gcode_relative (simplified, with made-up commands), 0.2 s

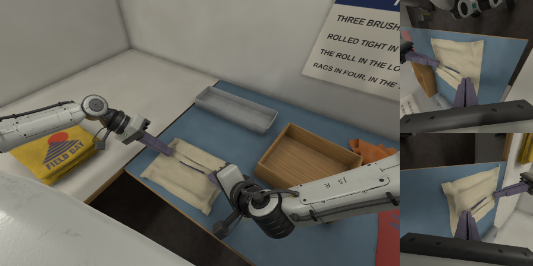R 400 109 21, 44 55 -71, 29 66 70, 2. L 425 288 21, 24 -66 -71, -7 72 -69, 2. Base. Head 25 48. Camera 141 33 523, 61 28 -74, 42 -91 0

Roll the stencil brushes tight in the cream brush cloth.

T1 G91 G1 X0.2 Y0.2 Z0.9 A0.0 B0.0 C0.0 S7.0
T2 G91 G1 X-0.4 Y0.5 Z0.4 A0.0 B0.0 C0.0 S12.0
